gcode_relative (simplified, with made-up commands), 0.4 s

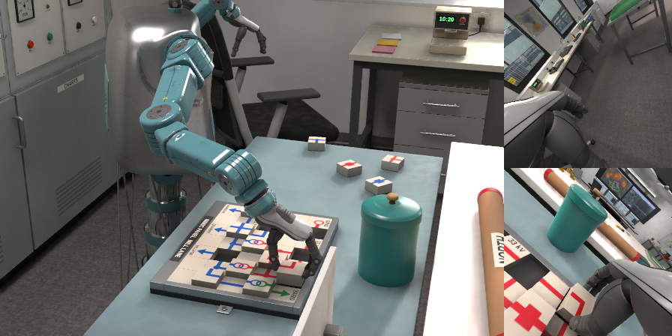R 155 -817 59, 1 1 -100, 86 -51 1, 44, tips 15 17 124, 22 75 125, 4 76 125. L 353 422 181, 0 0 -100, -97 -26 0, 96, tips 15 12 123, 21 -106 124, 4 -106 125. Base. Camera -210 -1995 789, 21 90 -39, 97 -23 1

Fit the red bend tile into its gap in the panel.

T1 G91 G1 X-0.1 Y-0.2 Z-17.8 A0.0 B0.0 C0.0 S29.5
